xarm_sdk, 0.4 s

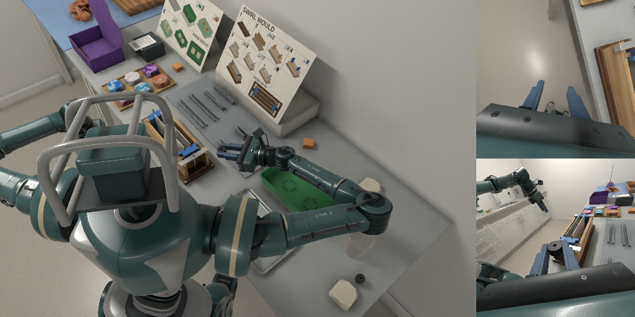R 391 -93 203, 14 96 -24, 99 -14 2, 25. L 391 365 146, 32 13 -94, 37 -93 -1, 45. Base. Camera -284 -273 1087, 59 11 -80, 19 -98 1
right.set_servo_cartesian([390.6, -93.4, 203.1, 174.2, -76.3, 87.5])
right.set_gripper_position(195)
left.set_servo_cartesian([391.2, 364.6, 145.9, -179.7, -20.1, 21.5])
left.set_gripper_position(349)
base.move(0.0, 0.0, 0.0)

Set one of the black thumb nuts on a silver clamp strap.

right.set_servo_cartesian([400.5, -63.6, 188.2, 178.3, -80.7, 81.5])
right.set_gripper_position(2)
left.set_servo_cartesian([391.1, 364.4, 146.1, -179.7, -20.1, 21.5])
